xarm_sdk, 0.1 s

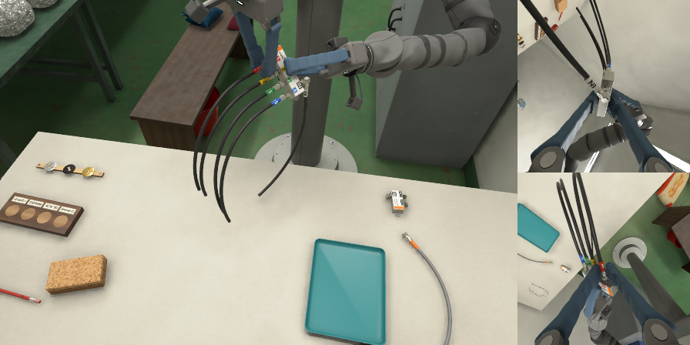R 653 -85 335, -11 9 -99, -65 -76 1, 10. L 629 -43 312, 59 -77 22, 43 54 72, 16. Camera 1228 13 753, -61 -13 -78, -16 99 -4
right.set_servo_cartesian([653.4, -85.2, 334.9, 179.6, 8.1, -40.2])
right.set_gripper_position(66)
left.set_servo_cartesian([629.3, -43.3, 312.5, 73.1, 40.8, 26.2])
left.set_gripper_position(113)

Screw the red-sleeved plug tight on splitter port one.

right.set_servo_cartesian([653.1, -84.3, 333.7, 179.5, 7.9, -40.4])
right.set_gripper_position(47)
left.set_servo_cartesian([631.6, -41.1, 314.1, 74.8, 36.2, 27.8])
left.set_gripper_position(2)
